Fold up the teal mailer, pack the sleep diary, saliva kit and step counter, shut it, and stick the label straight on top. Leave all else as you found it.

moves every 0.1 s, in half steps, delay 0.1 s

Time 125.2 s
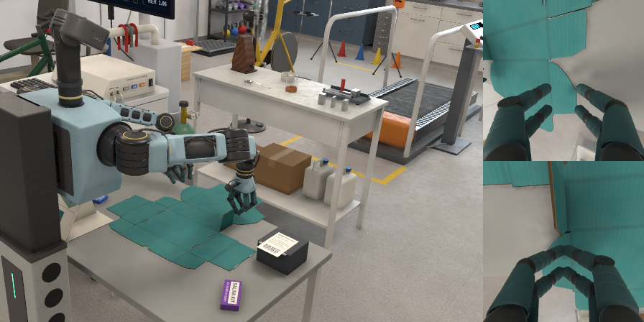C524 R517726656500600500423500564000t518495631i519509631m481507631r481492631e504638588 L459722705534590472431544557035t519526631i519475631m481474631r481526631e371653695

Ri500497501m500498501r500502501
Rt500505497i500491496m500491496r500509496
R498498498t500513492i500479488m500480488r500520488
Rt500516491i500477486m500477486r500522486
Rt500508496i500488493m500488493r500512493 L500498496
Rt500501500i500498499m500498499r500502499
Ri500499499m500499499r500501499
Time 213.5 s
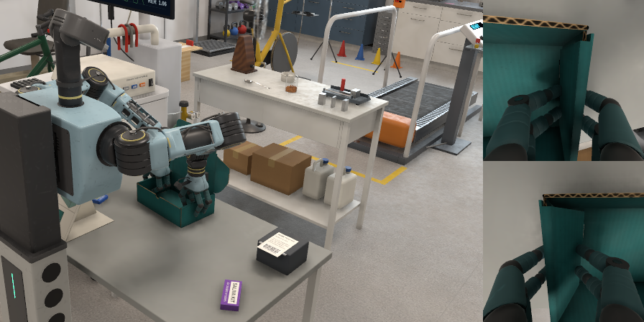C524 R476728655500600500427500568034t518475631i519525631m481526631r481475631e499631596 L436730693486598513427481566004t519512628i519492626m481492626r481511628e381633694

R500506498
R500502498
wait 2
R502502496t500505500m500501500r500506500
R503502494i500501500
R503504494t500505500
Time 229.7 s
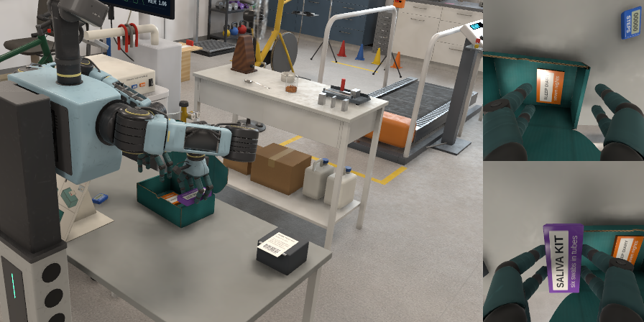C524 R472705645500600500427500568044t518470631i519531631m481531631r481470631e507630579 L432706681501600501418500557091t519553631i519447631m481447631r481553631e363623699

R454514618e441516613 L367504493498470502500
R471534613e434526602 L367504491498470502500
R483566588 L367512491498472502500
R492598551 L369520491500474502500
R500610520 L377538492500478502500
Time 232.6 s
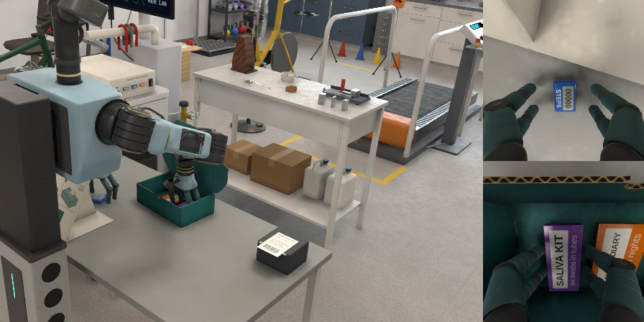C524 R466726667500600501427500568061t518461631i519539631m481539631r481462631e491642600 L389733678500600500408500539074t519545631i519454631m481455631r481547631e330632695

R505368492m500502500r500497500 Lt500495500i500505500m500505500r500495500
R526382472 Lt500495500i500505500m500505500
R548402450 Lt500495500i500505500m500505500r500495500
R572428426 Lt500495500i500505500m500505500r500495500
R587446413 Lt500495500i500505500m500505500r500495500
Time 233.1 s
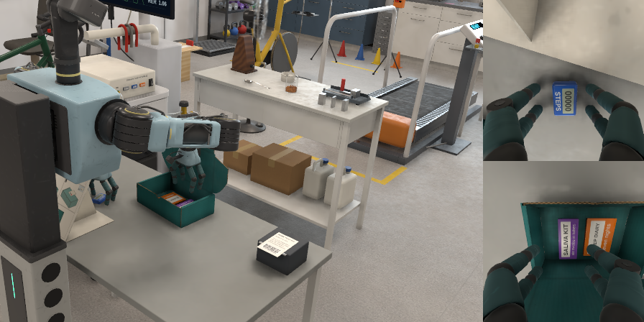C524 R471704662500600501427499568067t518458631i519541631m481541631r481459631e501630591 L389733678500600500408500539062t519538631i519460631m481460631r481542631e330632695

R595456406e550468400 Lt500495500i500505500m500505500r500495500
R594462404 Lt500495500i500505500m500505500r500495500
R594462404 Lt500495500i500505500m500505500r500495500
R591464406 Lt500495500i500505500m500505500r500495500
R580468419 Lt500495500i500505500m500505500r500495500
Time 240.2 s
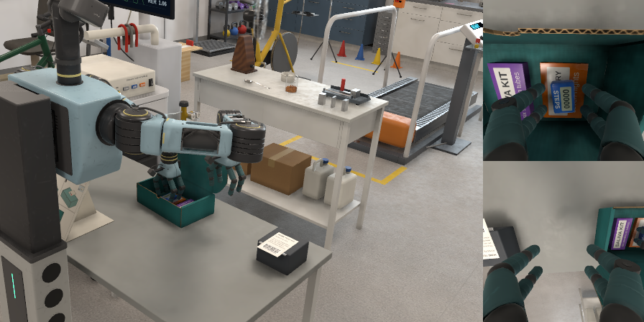C524 R501691633500600500427500568067t518458631i519541631m481541631r481459631e512622558 L450724681500600501427500568052t519534631i519466631m481466631r481534631e381636691

L498388500e486446519
L498402500e485452515
L498424500
L498454498
hold
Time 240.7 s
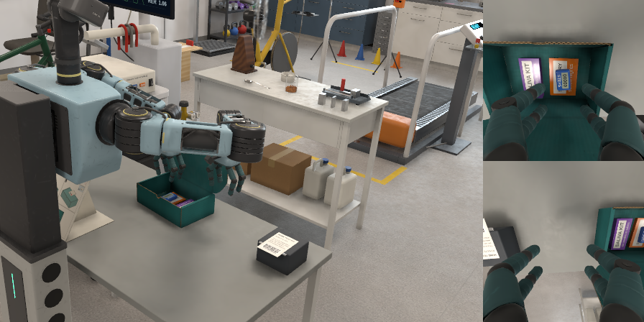C524 R501691633500600500427500568067t518458631i519541631m481541631r481459631e512622558 L450705681500600501427500568052t519534631i519466631m481466631r481534631e378626695

hold
hold
hold
R491484511502474500500t500512500i500488500m500488500r500512500 L478474522500528498500t500488500i500512500m500511500r500488500
R484472523504446500500 L459448543500554496500t500497499i500505499m500505499r500495499
R477460534504426500500t500512500i500488500m500488500r500512500 L445428563500574496500t500496500m500504500r500496500
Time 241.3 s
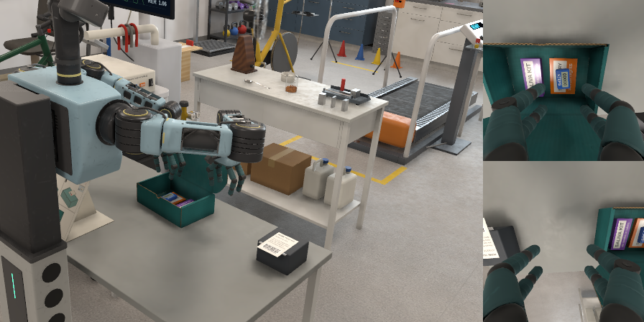C524 R500689634499600502419499558052t518466631i519535631m481535631r481465631e512621559 L448701684501600500436500577040t519528631i519472632m481472631r481528631e374624696

R475458536504420500500t500511500i500488500m500488500r500512500 L441424567500580496500t500495500i500506500m500505500r500495500
R475458536504420500500t500503499i500495499m500495499r500505499 L441422567500580496500t500496500i500505500
R479460536506420501500t500504500i500496500m500495500r500504500e498496524 L443424565500580496500t500495500e429466512
R481462538506420501500t500503500i500495499m500495499r500505499e497488534 L447424565500580496500i500504499m500504499r500496499e436468507
R485464541506420501500t500508499i500489498m500489498r500511498e497484538 L453428562500580496500t500493498i500510497m500510497r500490497e444472503
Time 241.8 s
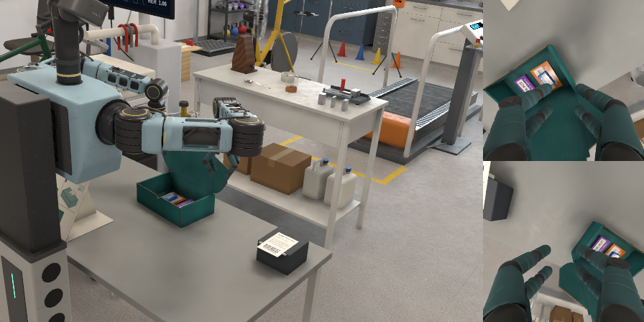C524 R496681642498600504400497508035t518474631i519526631m481525631r481474631e511619565 L437686697504600499485502599032t519524631i519476631m481476631r481524631e357617700

R490470545506420500500t500501500i500497500m500497500r500502500 L469442561500580496500t500498499i500504499m500504499r500496499e466482501
R496476550506420500500t500505499i500492498m500492498r500508498 L491456557500580496500t500495499i500508498m500508498r500492498
R507488562506420500500t500498501i500503501m500504501r500497501 L524476550500580496500t500502502i500496502m500496502r500504502
R520500569504424500500r500497501 L550494542500578496500
R523506562504436500500m500505501 L555506534502566496500t500503501
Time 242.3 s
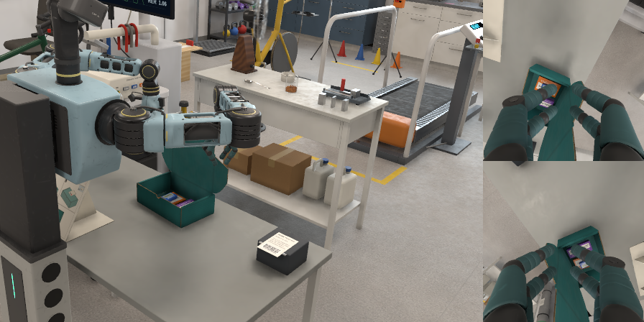C524 R495676653494600505414498450023t518479631i519519630m481519630r481481630e509618576 L434676710506600495543502590022t519520631i519482630m481482630r481518630e357615700

R520506547504452500500 L546506522502550496500
R510504527504470500500 L529504512502530498500r500501500
R503502512504484500500 L514500503502516498500i500499500m500499500
L506500500
hold
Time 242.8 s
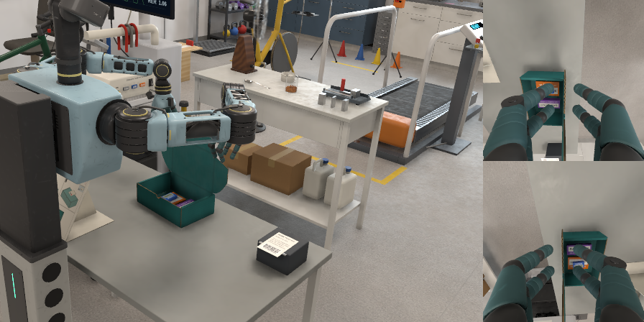C524 R498677662492600505432499427028t518478631i519522631m481522631r481478631e507619582 L442677714506600493568501573028t519522631i519478631m481478631r481522631e364616699

R500498500
hold
hold
hold
hold
L498498496
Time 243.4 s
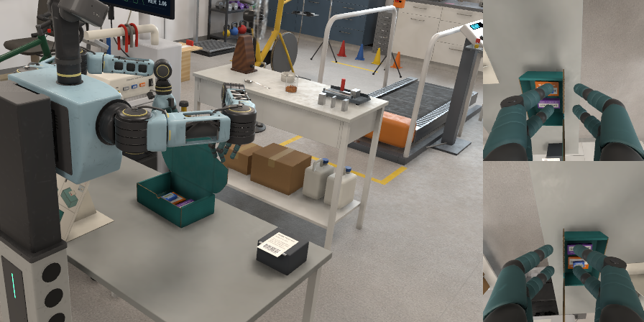C524 R498677662492600506432499427028t518478631i519522631m481522631r481478631e507619582 L442677714506600493568501573029t519522631i519478631m481477631r481522631e364617699

hold
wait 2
R496528498t500506500i500495500m500495500r500505500 L500526494t500495500i500506500m500505500r500495500
R494556499500502500500 L501554492e512516499
R494568500r500505500 L501568492500498500500t500495500m500505500r500495500e512524497
R496560502t500506500i500495500m500495500r500505500 L501558494t500495500i500506500m500505500r500495500
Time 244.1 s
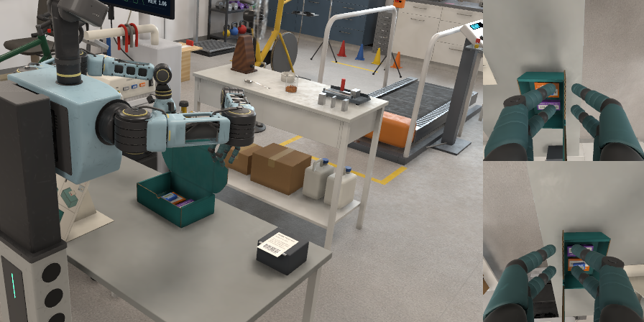C524 R498684662492600505431499427019t518483631i519518631m481518631r481482631e506622583 L443684713506600493568501573019t519518631i519482631m481482631r481518631e365619699

R496540500t500506500i500495500m500496500r500505500 L501540494t500495500i500506500m500505500r500495500
R496524498t500506500i500495500m500496500r500505500 L500524496t500495500i500506500m500505500r500495500
Rt500506500i500495500m500495500r500505500 Lt500495500i500506500m500505500r500495500
Rt500506500i500495500r500505500 Lt500495500i500506500m500505500r500495500
Rt500506500i500495500m500496500r500505500 Lt500495500i500506500m500505500r500495500
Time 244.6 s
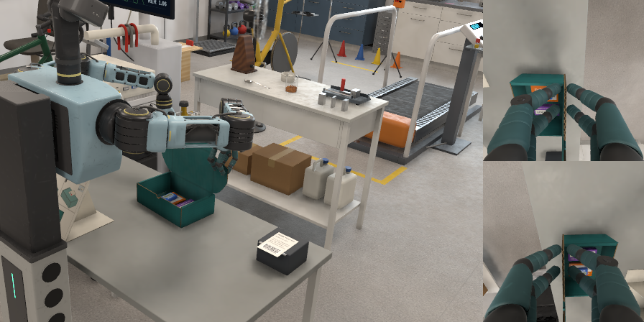C524 R498690663492600506431499428004t518491631i519511631m481513631r481488631e506625583 L443690713506600493567501574004t519511631i519490631m481488631r481512631e366621699

R500498498500502498500i500495500m500495500r500505500 Lt500495500i500506500m500505500r500495500
R498498496500508498500t500501499i500499500r500505500 L496500494502492500500t500499500i500501500m500505500r500495500
R493498493502516498500t500502499i500499499m500499500r500503500 L493500491502480500500t500498499i500503498m500502499r500498499
R489500491502530500500t500511495i500485493m500487494r500513494 L491500487502468500500t500489494i500517491m500514492r500485492
R487500489500544500500t500520489i500473484m500474484r500524484 L489500485500456500500t500480489i500529481m500526483r500473483
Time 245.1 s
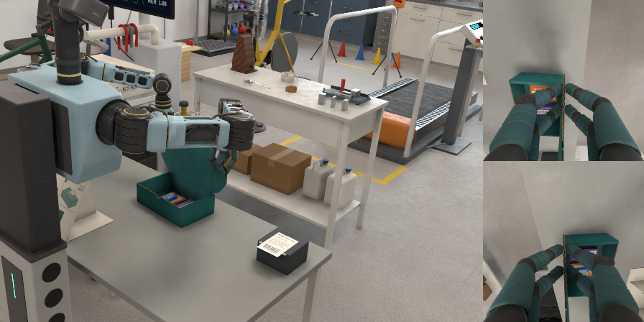C524 R497690662494600507423500436000t518494631i519509631m481510631r481495631e506625582 L442690712507600495557500582000t519508631i519494631m481493631r481507631e364621699

R483498487500558500500t500526484i500465476m500465476r500532476e503492494 L488498481500444498500t500475485i500535474m500534476r500467476
R479498488500568500500m500466476r500530477 L488498477500432498500i500534475
R475498488500574500500r500529478e502496496 L492496473500424500500e488492503
R471498490500578500500t500524485 L494498470500420500500r500469478e492492501
R471498494500580500500 L498498470500420500500e498494500
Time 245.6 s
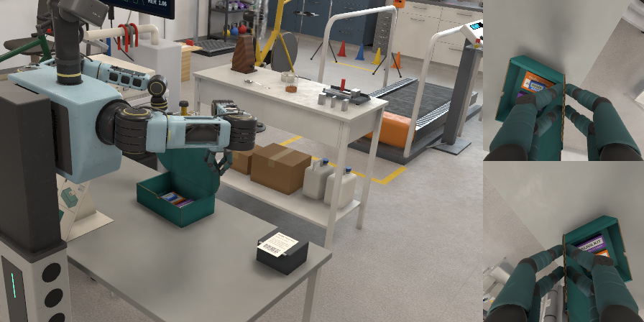C524 R493690660498600508403500477000t518495631i519508631m481509630r481496630e507624580 L440690708509600499515500599000t519507630i519495631m481493630r481506630e360620700

R470498498500582500500 L502498470500420500500e506494500
R470498502500582502500 L504498472500418500500e512494499
R470498504500582502500 L508498471498418500500
R471498508502582500500 L512498471500418498500
R471498510500580500500 L514498473500420498500
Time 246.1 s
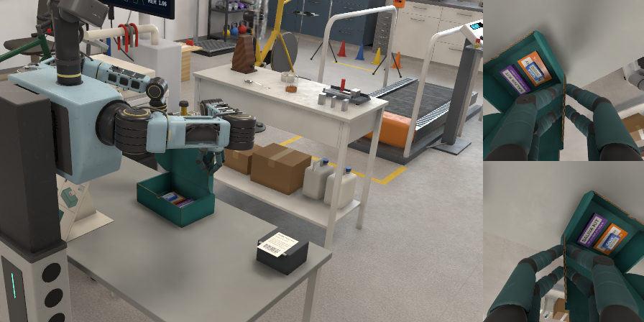C524 R487690660504600508410500543000t518495631i519508631m481508630r481496630e506624582 L442690702508600505450500587000t519507630i519495631m481494630r481506630e362619700

R473498514500578500500e486500529 L516498475500422500500
R477498514500572500500e486496529 L516498479500428500500
R481498514502562500500 L515498483500438500500
R485500509502548498500 L511498485502452498500
R484502499507530493500 L501502484507470491500
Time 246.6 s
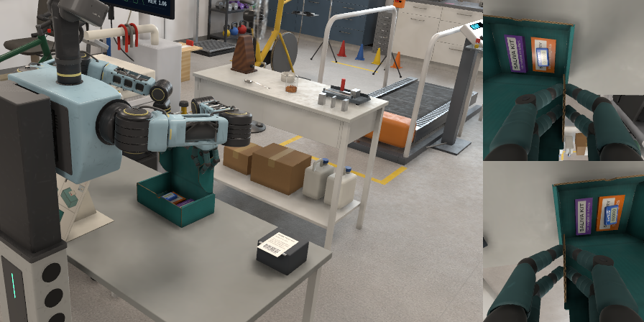C524 R483690663507600506437500578000t518495631i519508630m481508630r481495630e504624588 L444690698505600508417500556000t519507630i519495631m481494630r481506630e367619699

R481506488515514487500 L490506481515486485500
R476512476524500478500 L478512474522500478500
R473516466530492471500 L469516470530508473500
R471522464531486467500 L465522469534512471500e452500508
R473526464531484467500e505510484 L465526469536516471500e458508503
